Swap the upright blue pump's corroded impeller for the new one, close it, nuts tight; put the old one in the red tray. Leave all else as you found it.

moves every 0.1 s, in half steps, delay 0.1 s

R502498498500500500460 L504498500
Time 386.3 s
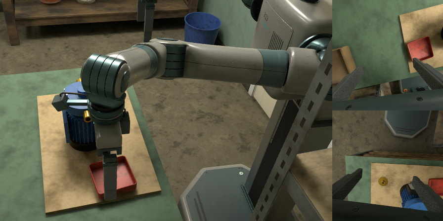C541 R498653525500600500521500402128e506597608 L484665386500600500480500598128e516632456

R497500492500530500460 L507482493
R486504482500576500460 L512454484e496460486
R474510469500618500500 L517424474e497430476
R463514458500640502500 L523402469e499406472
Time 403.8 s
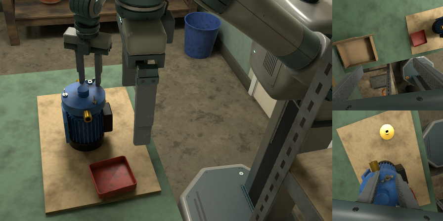C541 R459681484500600500598500478040e500584554 L499598364500600500480500598128e533569432

hold
hold
R502498502
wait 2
R502498502500452500500
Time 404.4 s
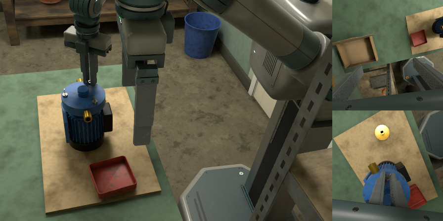C541 R459680484500600500595500469013e500583554 L499598364500600500480500598128e533569432

R502498502500406500500
R502498502500368500500
R502498502500356500500
R502498502500352500500e485536512
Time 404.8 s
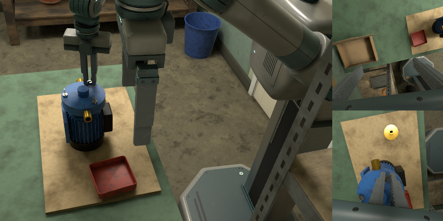C541 R459680484500600500600500498013e499586555 L499598364500600500480500598128e533569432

R502498502500352500500
R504498502500352500500
R504498502500352500500
R504498502500350500500
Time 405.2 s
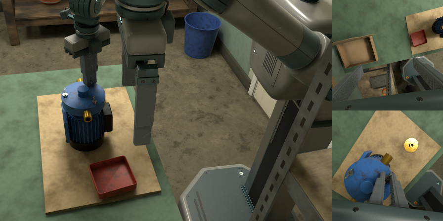C541 R459680484500600500569500572013e497591558 L499598364500600500480500598128e533569432

R504498502500350500500
R504498502500350500500
R504498502500350500500
R504498502500352500500e492528501
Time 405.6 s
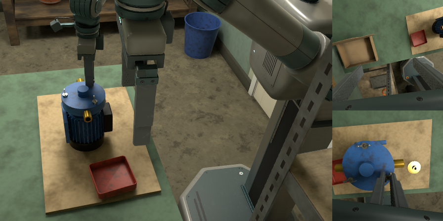C541 R459680484500600500482500598013e495597560 L499598364500600500480500598128e533569432

R504498502500352500500
R504498502500352500500
R502498502500350500500
R502496504500350500500
